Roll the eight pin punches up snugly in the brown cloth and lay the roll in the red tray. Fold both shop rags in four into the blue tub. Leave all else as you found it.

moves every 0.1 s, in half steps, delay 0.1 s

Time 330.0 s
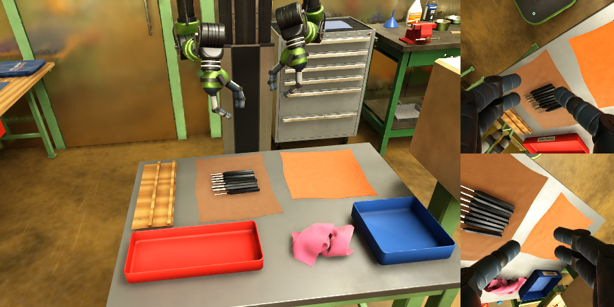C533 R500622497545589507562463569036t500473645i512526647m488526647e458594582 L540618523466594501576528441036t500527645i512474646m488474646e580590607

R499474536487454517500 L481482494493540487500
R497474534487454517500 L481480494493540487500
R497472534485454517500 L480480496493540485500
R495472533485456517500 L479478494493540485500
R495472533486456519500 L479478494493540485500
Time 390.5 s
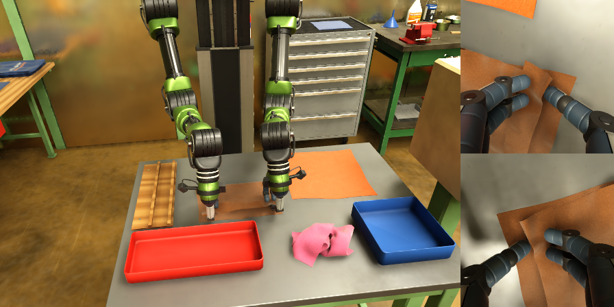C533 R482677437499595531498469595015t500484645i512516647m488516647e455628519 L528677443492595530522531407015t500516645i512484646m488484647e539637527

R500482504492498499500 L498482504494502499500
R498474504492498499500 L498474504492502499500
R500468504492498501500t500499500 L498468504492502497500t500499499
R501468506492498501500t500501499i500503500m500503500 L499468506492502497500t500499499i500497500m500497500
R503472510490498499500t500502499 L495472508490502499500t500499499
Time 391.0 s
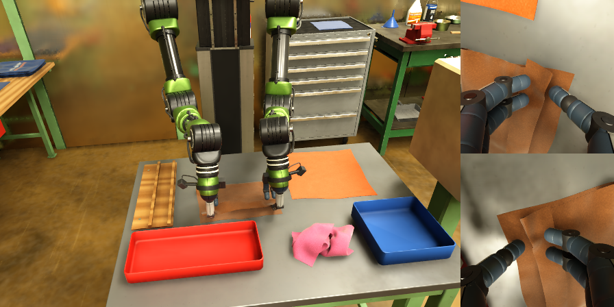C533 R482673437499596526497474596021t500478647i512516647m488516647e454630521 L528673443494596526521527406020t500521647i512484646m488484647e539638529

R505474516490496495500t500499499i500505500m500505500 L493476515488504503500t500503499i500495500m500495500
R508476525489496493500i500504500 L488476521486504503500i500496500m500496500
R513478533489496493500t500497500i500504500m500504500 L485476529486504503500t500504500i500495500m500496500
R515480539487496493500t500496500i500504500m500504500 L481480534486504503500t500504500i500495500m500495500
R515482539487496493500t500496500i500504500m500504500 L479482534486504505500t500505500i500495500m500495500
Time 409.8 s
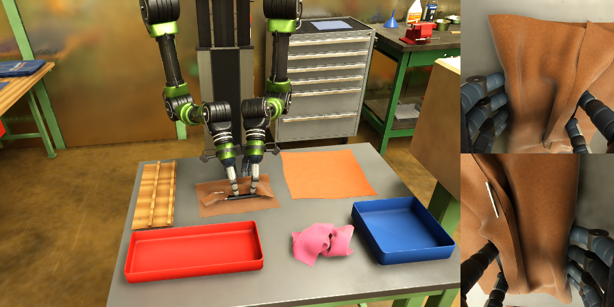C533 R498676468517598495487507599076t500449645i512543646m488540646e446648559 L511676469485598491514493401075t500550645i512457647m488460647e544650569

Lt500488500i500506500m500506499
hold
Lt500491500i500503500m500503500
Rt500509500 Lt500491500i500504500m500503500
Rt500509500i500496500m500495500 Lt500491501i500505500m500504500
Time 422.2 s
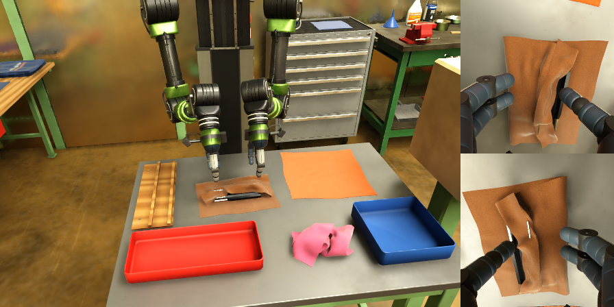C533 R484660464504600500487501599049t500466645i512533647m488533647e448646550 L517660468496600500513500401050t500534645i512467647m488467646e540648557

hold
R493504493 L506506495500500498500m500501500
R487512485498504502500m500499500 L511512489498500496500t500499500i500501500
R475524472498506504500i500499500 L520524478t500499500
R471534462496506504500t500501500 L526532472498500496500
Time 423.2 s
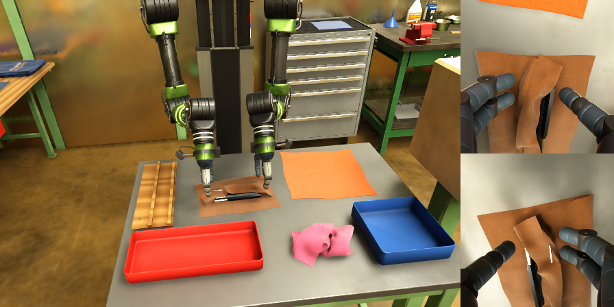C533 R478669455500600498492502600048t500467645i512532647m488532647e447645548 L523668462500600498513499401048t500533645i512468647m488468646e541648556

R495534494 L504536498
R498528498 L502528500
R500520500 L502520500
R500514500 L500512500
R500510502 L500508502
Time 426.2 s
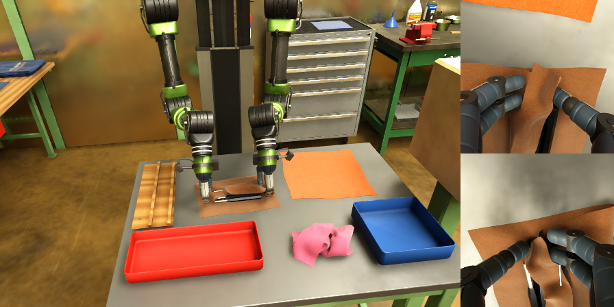C533 R477677454500600501492499600025t500479644i512521645m488521645e446645548 L524677461500600502513502401027t500522644i512478645m488476646e542649557

Rt500497501
hold
Rt500502500i500498500m500498500 Lt500498500i500502500m500502500
Rt500506498i500496499m500495499 Lt500491498i500507499m500507499
Rt500502500i500498500m500498500 Lt500481494i500515496m500515496
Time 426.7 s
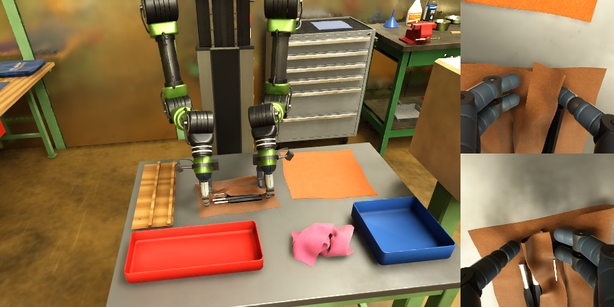C533 R477677454500600501492499600037t500472646i512526646m488526646e446645548 L524677461500600502513502401037t500528645i512473646m488474646e542649557

Rt500506498i500496499m500496499 Lt500476491i500519494m500519494
Rt500511497i500492498m500492498 Lt500505502i500497501m500497501
Rt500519493i500486496m500485496 Lt500513506i500491504m500491504
Rt500520492i500484495m500484495 Li500490504m500490504
Rt500511496i500490497m500490497 Lt500505502
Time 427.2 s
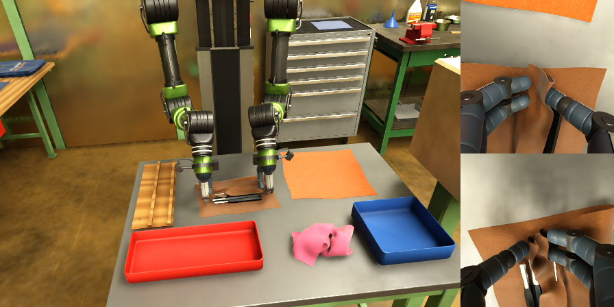C533 R477677454500600501492499600013t500487641i512517644m488516644e446645548 L524677461500600502513502401019t500518644i512482645m488482645e542649557

Rt500502501i500497500m500497500 Lt500499500i500501500m500500501
Rt500496503i500502502m500502501 Lt500493498i500506499m500506499
Rt500489505i500507503m500507503 Lt500486495i500511497m500511497
Rt500486506i500509504m500510504 Lt500484494i500513496m500513495
Rt500488504i500508503 Lt500492498i500507498m500507498
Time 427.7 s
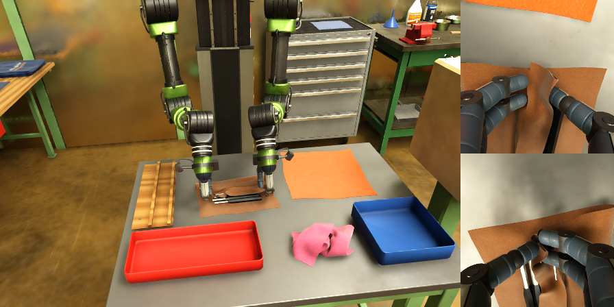C533 R477677454500600501492499600003t500491641i512511644m488511643e446645548 L524677461500600502513502401015t500516644i512484646m488484646e542649557

Lt500500501i500501500m500502500
Rt500499500i500501500m500501500 Lm500499501
Rt500507499i500495499m500495499 Lt500504502i500497501m500497501
Rt500502500i500498500m500498500 Lt500506503i500495502m500495502
Rt500506498i500495498m500494498 Lt500508503i500494502m500494502
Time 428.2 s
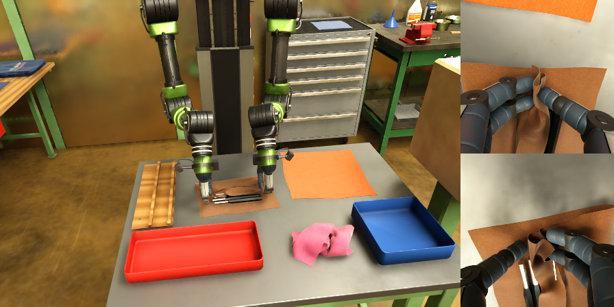C533 R477677454500600501492499600018t500482645i512518646m488518646e446645548 L524677461500600502513502401004t500510642i512489644m488489644e542649557

Rt500513494i500489496m500488496 Lt500504502i500496502m500497502
Rt500521489i500482493m500482492 Lt500496499i500502500m500502500
Rt500518491i500485494m500485494 Lt500488495i500509497m500508497
Rt500509496i500491497m500491497 Lt500484492i500513495m500513495
Rt500510496i500491497m500491497 Lt500486493i500512495m500512495
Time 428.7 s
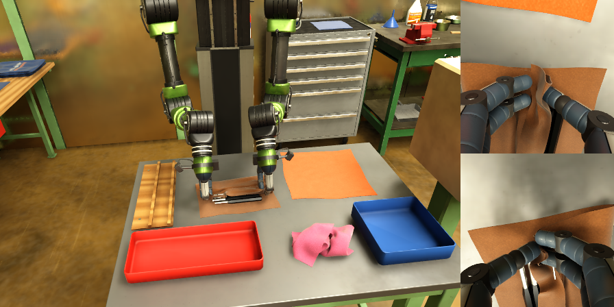C533 R477677454500600501492499600000t500495639i512506642m488506643e446645548 L524677461500600502513502401006t500511643i512488645m488488645e542649557

Rt500512494i500489496m500488495 Lt500486493i500512495m500513495
Rt500513493i500488495 Lt500486493i500513495m500513495
Rt500514493m500487495
Ri500488495 Lt500485492i500513494m500513494
Rm500487494 Li500513494m500514494
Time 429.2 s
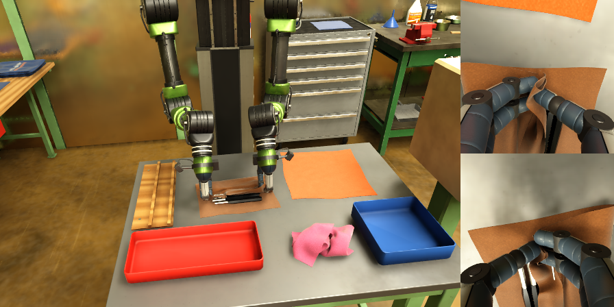C533 R477677454500600501492499600000t500495640i512505643m488506644e446645549 L524677461500600502513502401000t500505641i512493644m488493644e542649557

Rt500515492i500487494m500486493
hold
Lt500484492i500514494
hold
L500500502t500484491m500514493
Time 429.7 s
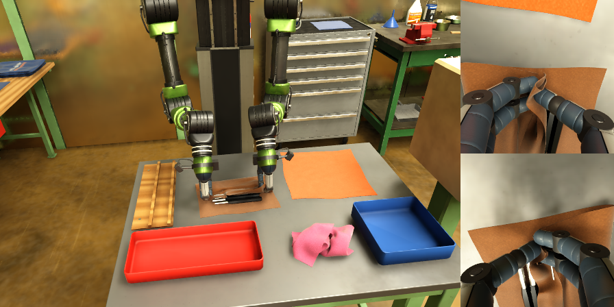C533 R477677454500600501492499600000t500496641i512505644m488506644e446645548 L524677461500600502513502401000t500505641i512493644m488493644e542649557

Lm500515493
Lt500483491i500515493
hold
hold
R498494502 L498494502
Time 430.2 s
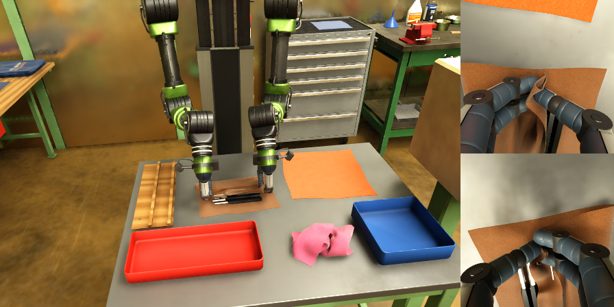C533 R477677454500600501492499600000t500496641i512505644m488506644e446645548 L524677461500600502513502401000t500504642i512493645m488493645e542649557

R498490504 L498490504
R499482506 L499482506
R499474506 L499474508
R499470508 L499470508
R499466510 L499466510
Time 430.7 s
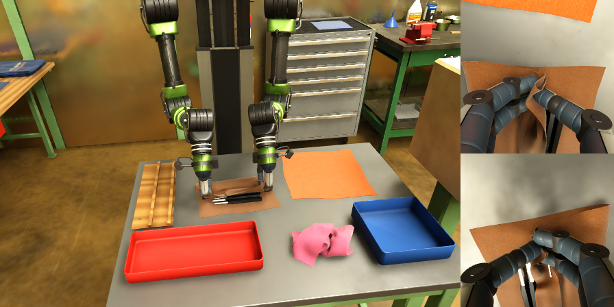C533 R476675454500600501492499600000t500496641i512505644m488506644e446645548 L524675461500600501513501401000t500504642i512493645m488493645e542649557

R497466514 L499466512
R497464516 L498466518
R496466522 L496466522
R494466527 L494466529
R493468531502500502500 L493466531
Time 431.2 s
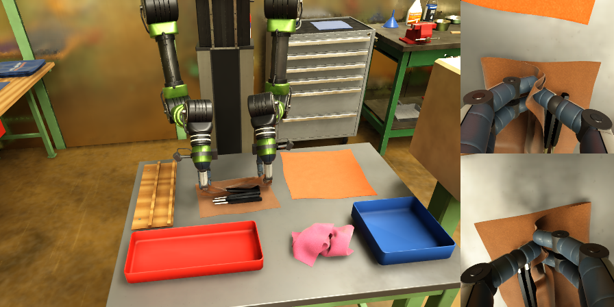C533 R476668456500600501492499600000t500496641i512504644m488506644e446645549 L524668464500600501513501401000t500504642i512493645m488493645e541648557

R493468533 L493468533
R493470537500498500500 L493472535
R494474541500496500500 L495474537
R494476543498494500500 L495476539498500500500
R494478545498494500500 L494478541
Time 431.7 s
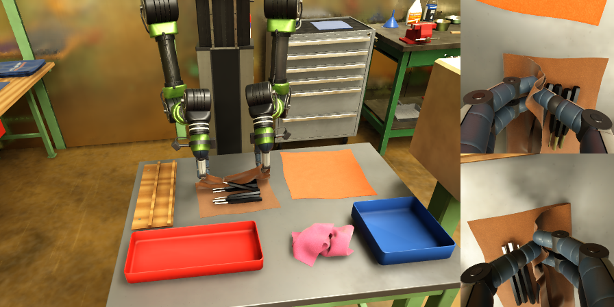C533 R475663463500600501491499600000t500496641i512504644m488506644e445646551 L522663470500600501513501401000t500504642i512493645m488493645e541649559

R495482539498494500500 L495482537
R497486530 L496486528
R498492518500496500500m500485493 L498494518500500500500
R499496510
hold
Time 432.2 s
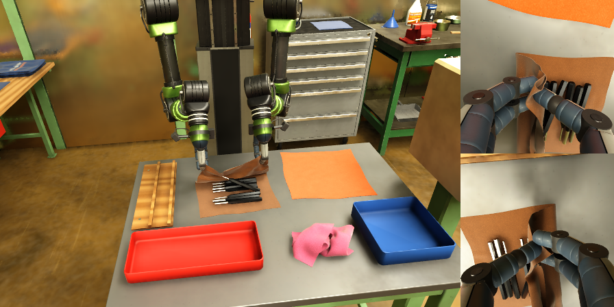C533 R474659470500600500488500599000t500496640i512504643m488506644e444648556 L522659476500600500513500401000t500504642i512493645m488493645e542649563

Rt500515492i500488494 L500498502
hold
hold
hold
hold
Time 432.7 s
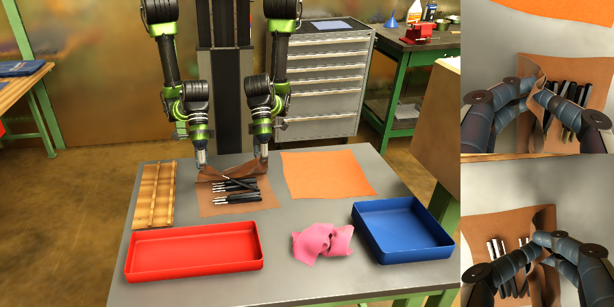C533 R474659470500600500487500599000t500496641i512504643m488506644e444648556 L521659476500600500513500401000t500504642i512493645m488493645e542650563

hold
hold
hold
hold
hold
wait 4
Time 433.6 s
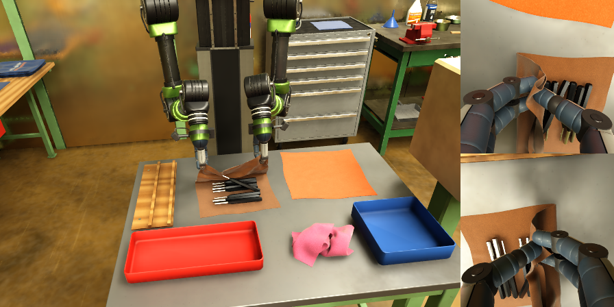C533 R474659470500600500487500599000t500496641i512504643m488506644e444648556 L521659476500600500513500401000t500504642i512493645m488493645e542650563

hold
hold
hold
hold
hold
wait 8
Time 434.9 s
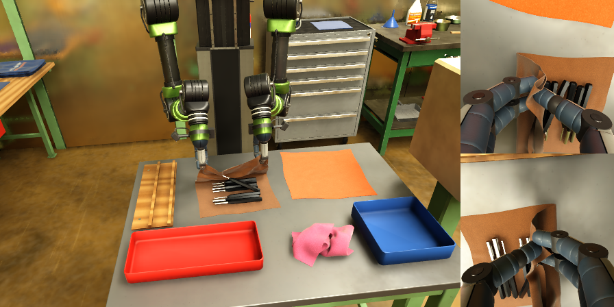C533 R474659470500600500487500599000t500496641i512504643m488506644e444648556 L521659476500600500513500401000t500504642i512493645m488493645e542650563

hold
hold
hold
hold
hold
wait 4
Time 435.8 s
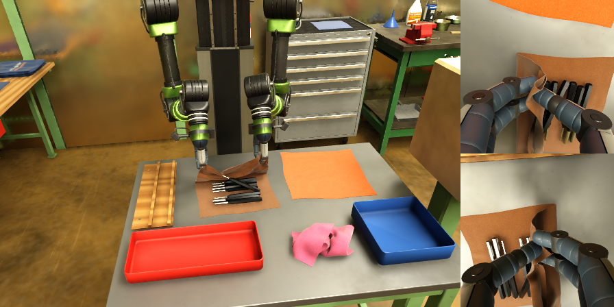C533 R474659470500600500487500599000t500496641i512504643m488506644e444648556 L521659476500600500513500401000t500504642i512493645m488493645e542650563

hold
hold
hold
hold
hold
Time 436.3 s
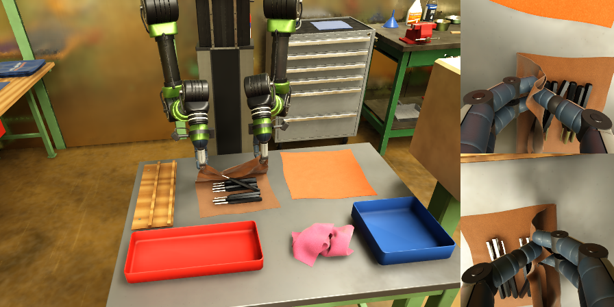C533 R474659470500600500487500599000t500496641i512504643m488506644e444648556 L521659476500600500513500401000t500504642i512493645m488493645e542650563

hold
hold
hold
hold
hold
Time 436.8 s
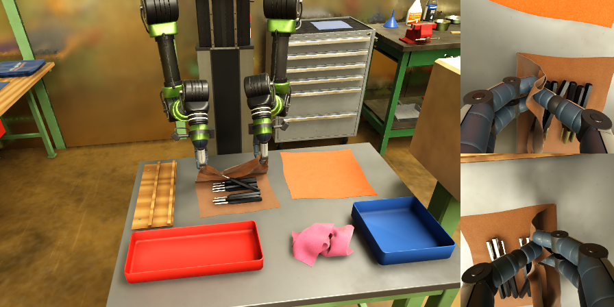C533 R474659470500600500487500599000t500496641i512504643m488506644e444648556 L521659476500600500513500401000t500504642i512493645m488493645e542650563

hold
hold
hold
hold
hold
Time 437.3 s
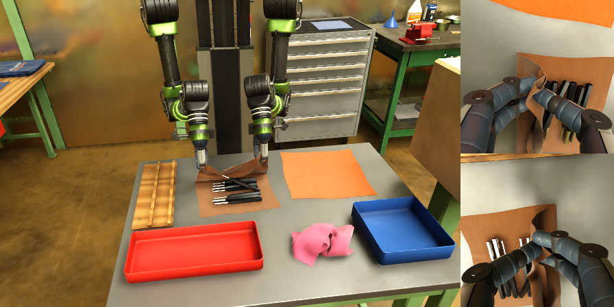C533 R474659470500600500487500599000t500496641i512504643m488506644e444648556 L521659476500600500513500401000t500504642i512493645m488493645e542650563

hold
hold
hold
hold
hold
